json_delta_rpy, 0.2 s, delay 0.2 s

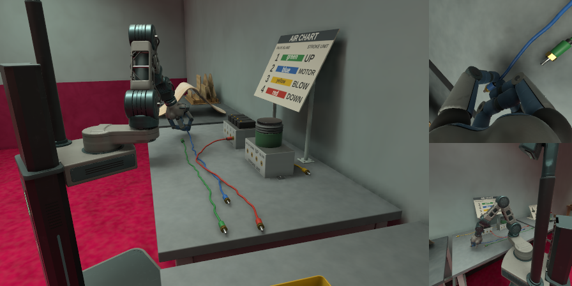R 517 114 36, 43 -2 -90, -75 54 -37, 0, tips 0 -16 155, -15 0 128, 0 0 147, 23 0 97. Base. Camera -270 -1094 420, 60 74 -31, 77 -63 -1

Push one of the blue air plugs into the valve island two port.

{"arm": {"position": {"x": -1.3, "y": -10.3, "z": 11.6}, "rotation": {"roll": 1.8, "pitch": 1.4, "yaw": -7.9}, "middle": {"middle_x": 0.0, "middle_y": 0.5, "middle_z": 1.0}}}
